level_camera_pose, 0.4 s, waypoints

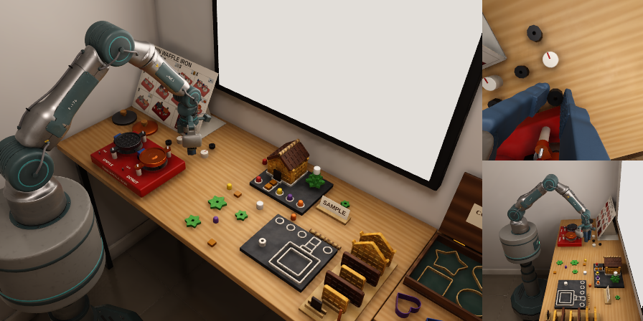R -187 1075 1373, 0 100 -1, 19 -1 -98, 24. Base. Camera 1139, 0 63 77, 100 0 0
R453769593500600499519499402024 B500500500

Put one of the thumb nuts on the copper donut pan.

R438752583499600500539500408011
